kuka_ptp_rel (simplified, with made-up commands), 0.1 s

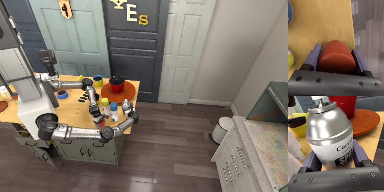R joints 62 15 -75 44 -23 64 -104, 649 -7 86, -5 100 -8, 100 5 0, 65. L joints 67 17 -95 113 -124 79 43, 385 -44 27, 13 -19 -97, -83 -56 0, 63. Torso joints 425. Base. Camera 258 -1068 1250, 36 65 -67, 89 -46 3

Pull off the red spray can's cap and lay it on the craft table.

R: GRIP(94.0)
L: PTP_REL {A1 -0.04, A2 0.01, A3 -0.02, A4 0.01, A5 -0.05, A6 -0.01, A7 0.01}
L: GRIP(89.7)
